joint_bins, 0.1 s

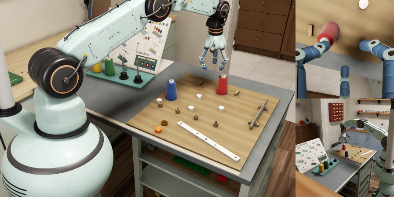R joints 16 60 45 1 67 -94, 675 -195 142, 7 -2 -100, 22 98 0, 60, tips 0 -38 147, 33 19 147, -32 19 147. Torso joints 317. Base. Camera -457 -629 707, 69 49 -53, 57 -82 -2

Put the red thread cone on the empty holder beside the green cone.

131 138 112 128 133 125 108 128 128 128 128 128 128 128 128 128 128 128 128 128
